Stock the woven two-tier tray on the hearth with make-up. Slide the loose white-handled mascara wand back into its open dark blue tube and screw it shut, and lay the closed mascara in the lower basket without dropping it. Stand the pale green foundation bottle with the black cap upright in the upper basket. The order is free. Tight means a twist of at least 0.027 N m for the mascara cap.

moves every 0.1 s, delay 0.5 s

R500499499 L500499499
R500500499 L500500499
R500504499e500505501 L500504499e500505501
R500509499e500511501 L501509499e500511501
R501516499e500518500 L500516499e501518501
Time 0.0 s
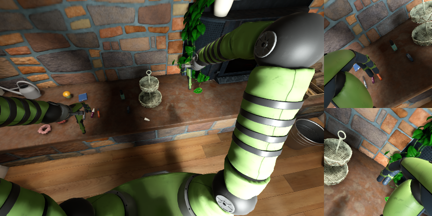C552 R539635417500600500484500599118t515472641i523610644m506610644e558527314 L397649352500600500516500401118t515527641i523390644m506390644e405522264

R501522499e500524500 L500523499e500524501
R501528500e500528502 L500529500e498529502
R500534500e499531503 L500534500e495532504
R500534500e499532503 L500535499e495532504
R500532499e499531502 L500532499e497531502
R500529499e500530501 L501529499e499530501
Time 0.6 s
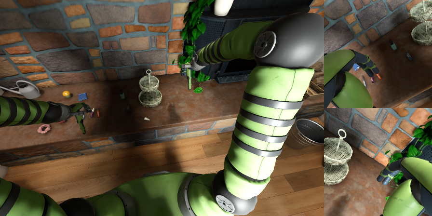C552 R539637417500600500484500599118t515472641i523610644m506610644e558529314 L397651352500600500516500401118t515527641i523390644m506390644e405524264

R500529499e500529501 L501528499e499529501
R500527499e500529501 L501527499e500528501
R501528499e500529501 L500528499e499529501
R501527499e500529500 L500527500e500529500
R501528499e500530500 L500528500e500530501
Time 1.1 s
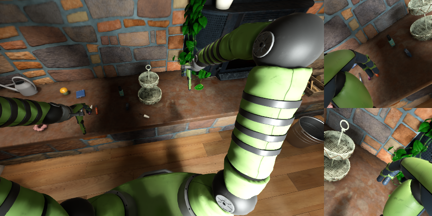C552 R538645414500600500484500599118t515472641i523610644m506610644e556536312 L395659350500600500516500401118t515527641i523390644m506390644e401531263

R500529499e500530501 L500529500e500530501
R500528499e500530500 L500528499e501529501
R500529499e500530501 L500529499e500529501
R500528499e500529501 L500528499e500529501
R500527499e500529500 L501527499e500529500
